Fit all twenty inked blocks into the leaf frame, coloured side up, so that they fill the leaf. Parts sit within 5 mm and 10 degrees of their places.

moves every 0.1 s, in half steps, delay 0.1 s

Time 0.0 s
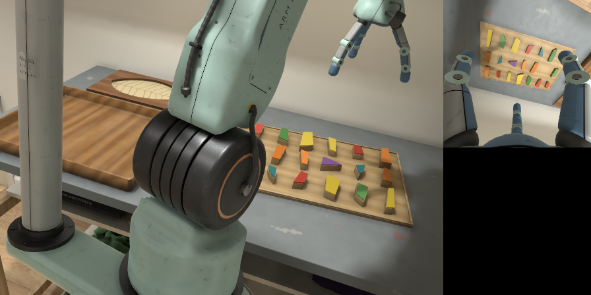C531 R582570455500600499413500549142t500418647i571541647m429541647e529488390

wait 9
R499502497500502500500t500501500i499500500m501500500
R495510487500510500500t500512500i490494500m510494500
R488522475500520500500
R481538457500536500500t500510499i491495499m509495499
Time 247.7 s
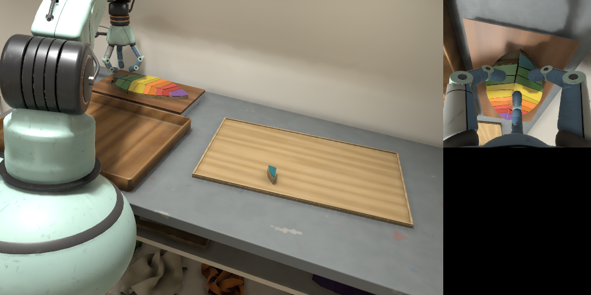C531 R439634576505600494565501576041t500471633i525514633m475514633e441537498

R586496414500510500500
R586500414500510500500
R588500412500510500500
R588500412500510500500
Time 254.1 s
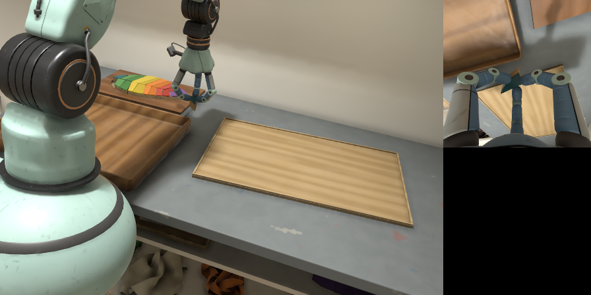C531 R491625519501600499591500542018t500480633i512507632m485508633e464500467

R409500586501498503500
R409500583
R409500583502498501500
R411500582
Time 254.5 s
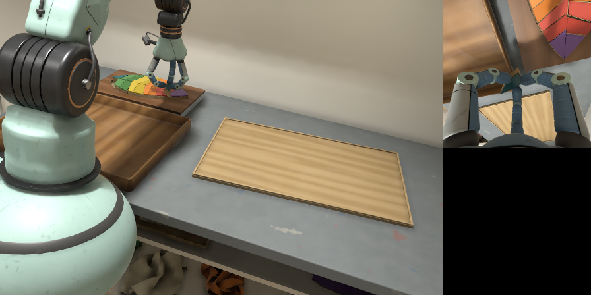C531 R472625538500600499590500543018t500480633i512507632m485508633e456506476

R411500582502498501500
R410500584
R410500584
R411500582500498500500
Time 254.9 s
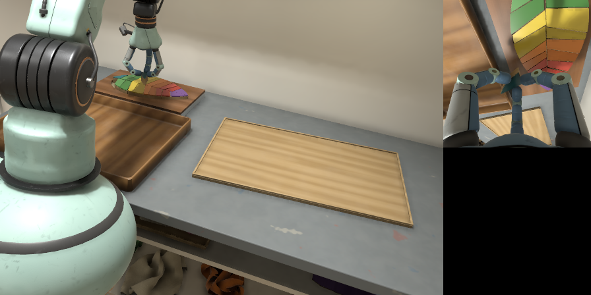C531 R453625556500600499590500544018t500480633i512507632m485508633e447515486

R411504582
R420522573502498501500
R430540563
R448540547
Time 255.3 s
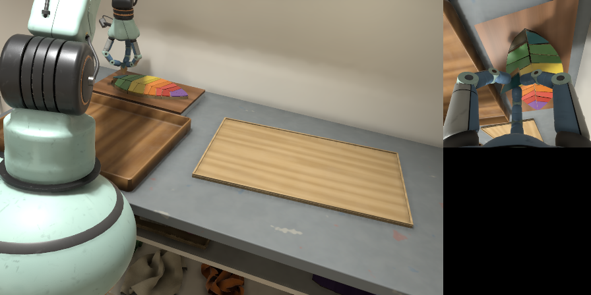C531 R435628573501600498589500546018t500480633i512507632m485508633e438532496

R466528532
R482522519
R492518509
R498514503
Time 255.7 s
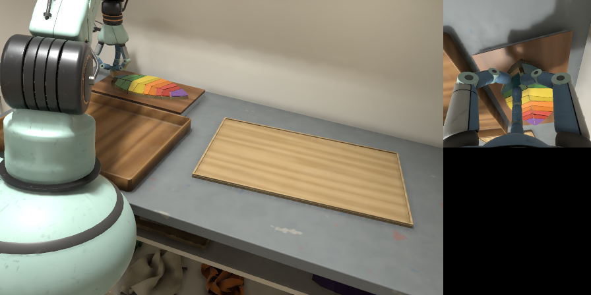C531 R428635579501600499589500546018t500480633i512507632m485508633e435541499

R500508500
hold
R500502500
hold
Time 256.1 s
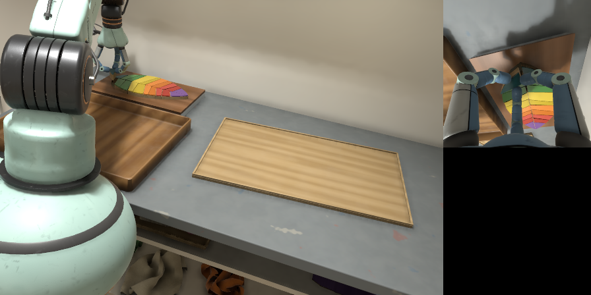C531 R428636579500600499589500546018t500480633i512507632m485508633e435541499

hold
R500512500503506495500
R502522501504510491500i499498499
R504520505504508491500
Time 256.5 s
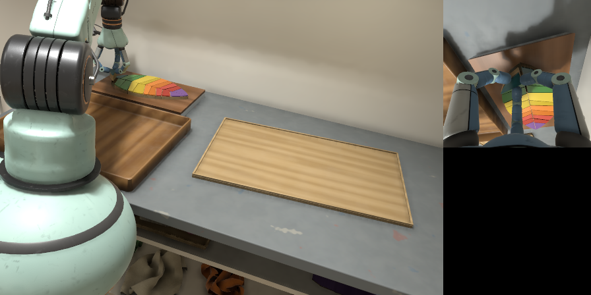C531 R428638579503600500590497543018t500480633i512507632m485508633e434542500

R505512506
R505508503502500494500
R502508501503500492500
R497508501504500488500
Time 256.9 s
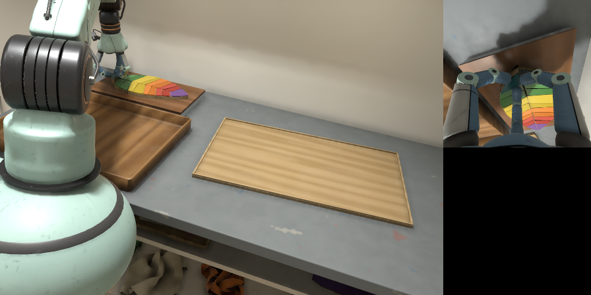C531 R429641580508600502591492541018t500480633i513507632m486508632e433543500

R496508499505500486500
R495506497505500486500
R497504498505500486500
R497502498
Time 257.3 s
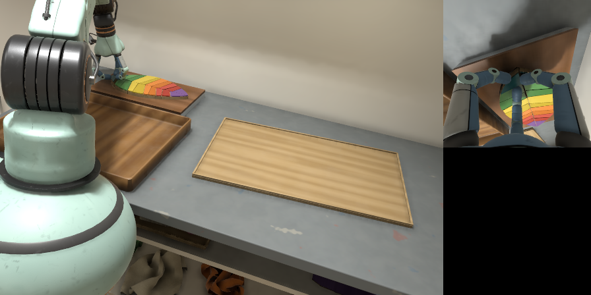C531 R428642580517598505590482540018t500480633i513507632m486508632e430542499

hold
hold
hold
Rt500503499i500499500m502497498
Rt500499500i499500500m501500500
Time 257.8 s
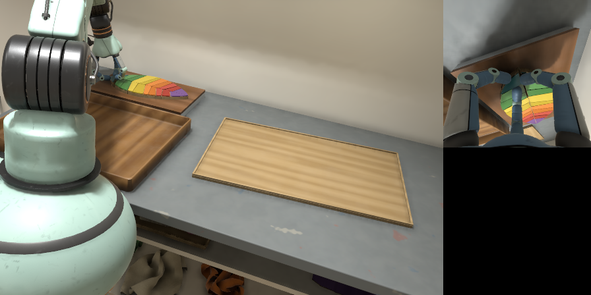C531 R428642580520598506589480540018t500480633i513507632m486508632e429542499

Rt500498500i502501500m498501500
Rt500495500i504502500m496502500
Rt500497500i507504500m495503500
Rt500499500
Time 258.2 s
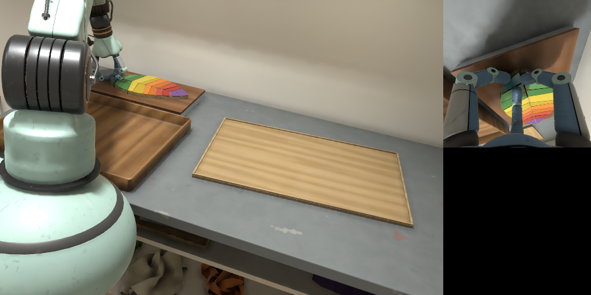C531 R428642580520598506589480540023t500477633i515508632m483509632e429542499

Rt500501500
hold
Rt500501500i500501500
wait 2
R500488500t500491500i508505500m492504500
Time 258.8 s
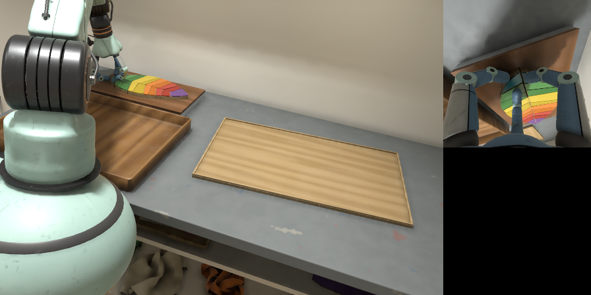C531 R428642580520598506589480540028t500478633i519511633m481511633e429542499

R503476502499498502500
R515462510498488510500t500493500m494504500
R531458519495476521500
R542472527495468528500
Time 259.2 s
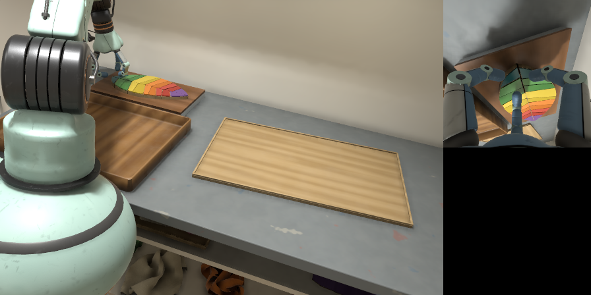C531 R430636581514599506588485546045t500469633i527515633m474515633e433539499

R548494529496464531500
R541514526498468528500
R528522519500476522500
R515522510499486512500
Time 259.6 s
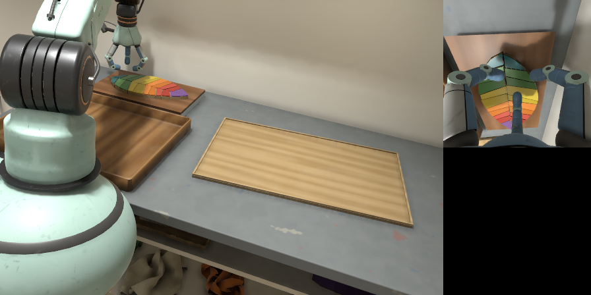C531 R438636586492600504575503566046t500469633i527516633m473516633e443549502

R508518503498494506500
R502514501
R502510501
hold
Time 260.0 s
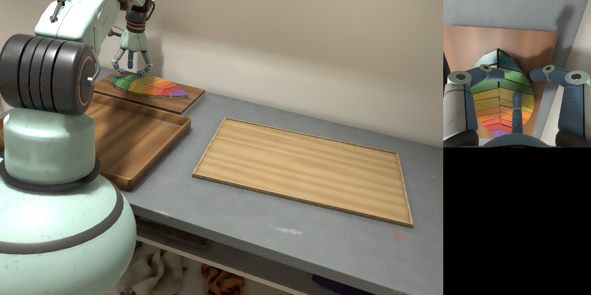C531 R440639587488599502572507569046t500469633i527516633m473516633e445553503

hold
hold
R500508500
R498514499
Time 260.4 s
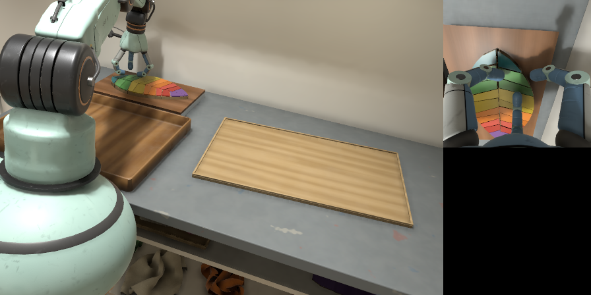C531 R440640587488599503572507569046t500469633i527516633m473516633e445553503

R496512499
R493504500
R490502500
R490502500
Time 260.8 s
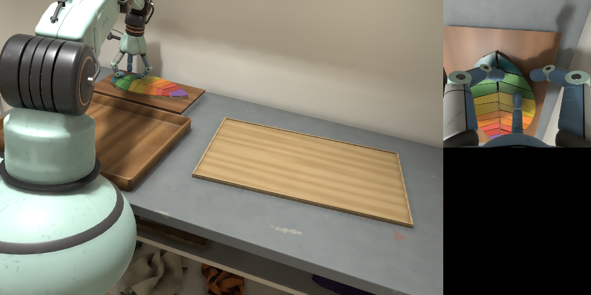C531 R438642587488599502572507569046t500469633i527516633m474516632e444554503

R493502500
R497500501m499500501
R500492500
R500482500m499499501
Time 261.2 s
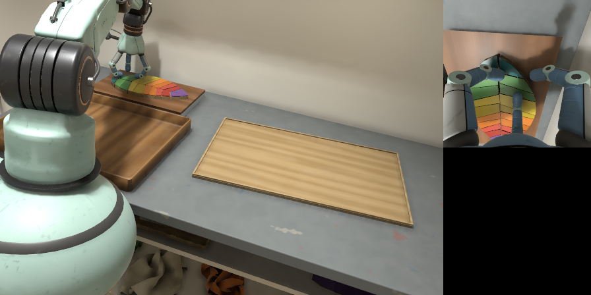C531 R438641587488599502572507569046t500469633i527516633m473516633e444553503

R500482500
hold
R500498500
Rm501500500
hold
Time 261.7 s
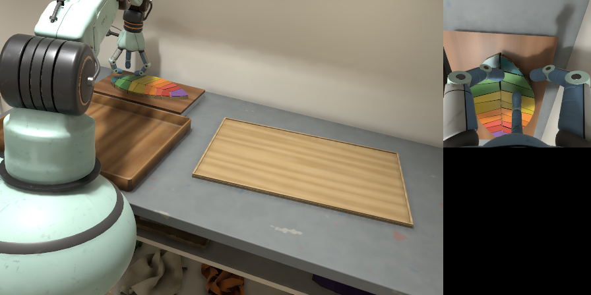C531 R438639587488599503572507569046t500469633i527516633m473515633e444552502

hold
R500484500
R502466497
R511446481501502498500
R525434464501506498500
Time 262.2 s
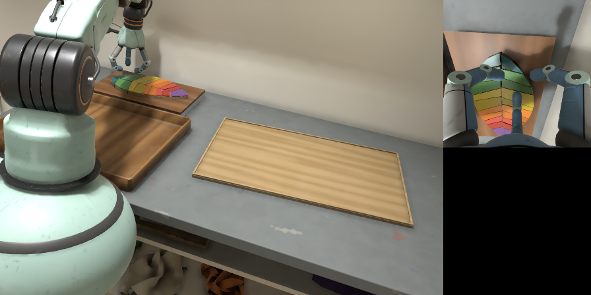C531 R438634587488599503572507569046t500469633i527516633m473515633e444545501

R542428439498508499500
R557432418497512498500
R567438403495514497500
R570446395496514495500
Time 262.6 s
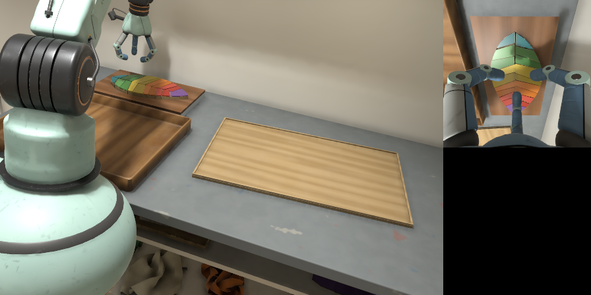C531 R448619572490599504577506563046t500469633i527516633m473515633e450519488

R571454394496514495500
R574460393495514497500
R574464393495514497500
R573470395496514495500
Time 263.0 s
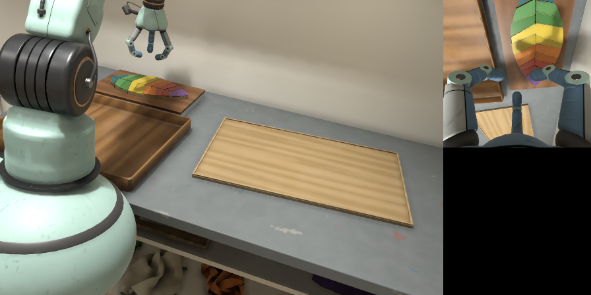C531 R463610549493600503584504555046t500469633i527516633m473515633e455501472

R574482393495516494500
R573494395495516494500
R576500394496514495500
R575500396496514495500
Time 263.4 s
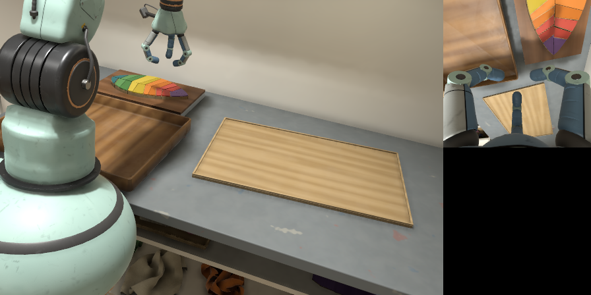C531 R479606526497600502589502545046t500469633i527516633m473515633e458491457

R567500403496514495500
R557500418498512496500
R543500438497508498500
R531500458497506498500
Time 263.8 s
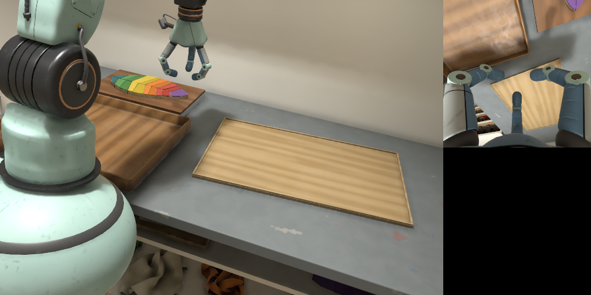C531 R492606506499600501593500536046t500469633i527516633m473515633e460487448

R519502476
R510500490
hold
R500500500
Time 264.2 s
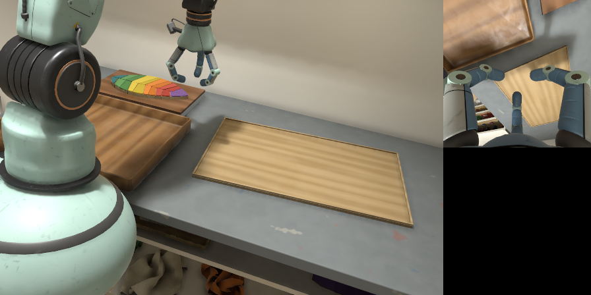C531 R495606501500600500594500535046t500469633i527516633m473515633e460486447

hold
hold
hold
hold
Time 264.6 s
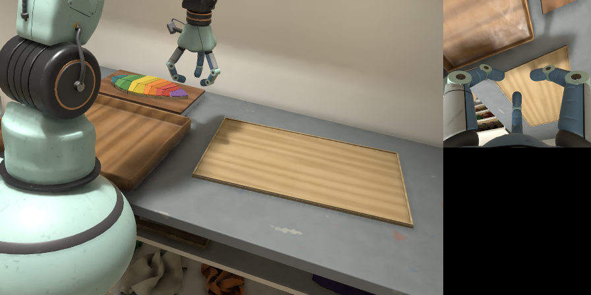C531 R495606502500600500594500535046t500469633i527516633m473515633e460486447

hold
hold
hold
hold
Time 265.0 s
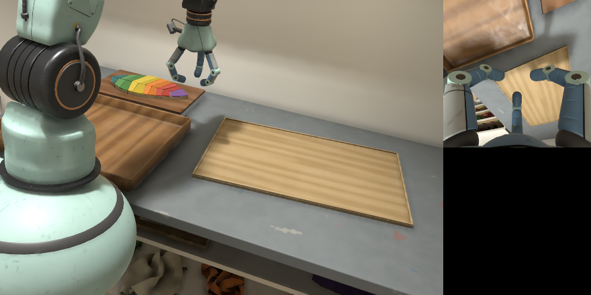C531 R495606502500600500594500535046t500469633i527516633m473515633e460486447

done
